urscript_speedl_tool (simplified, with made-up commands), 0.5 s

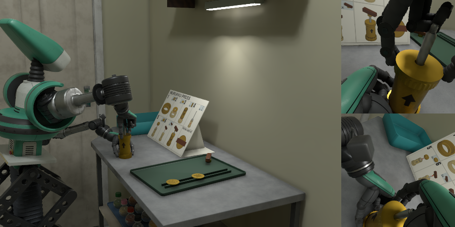R -218 461 1675, 0 100 0, 23 0 97, 55, tips 15 10 125, 24 80 125, 6 81 125, -10 40 64, -21 39 58. L -219 560 1680, 28 68 -67, -92 0 -39, 39, tips 14 -9 124, 15 -82 125, 6 -45 63, -10 -43 56, -22 -42 51. Base. Camera 1424, 0 21 98, 100 0 0

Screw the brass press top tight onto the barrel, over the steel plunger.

right: speedl(in_tool([-0.004, -0.001, 0.001, -0.01, 0.01, 1.86]), a=5)
right: rq_move(149)
right: set_thumb([0.000, 0.002, 0.000])
right: set_index([0.000, -0.005, 0.000])
right: set_middle([0.000, -0.004, 0.000])
right: set_ring([0.000, 0.000, -0.010])
right: set_little([-0.001, 0.002, -0.007])
left: speedl(in_tool([0.000, 0.000, 0.000, 0.00, 0.00, 0.00]), a=5)
left: rq_move(191)
left: set_thumb([0.000, 0.000, 0.000])
left: set_index([0.000, 0.000, 0.000])
left: set_middle([0.000, 0.000, 0.000])
left: set_ring([0.000, 0.000, 0.000])
left: set_little([0.000, 0.000, 0.000])
set_base([0.000, 0.000, 0.000])
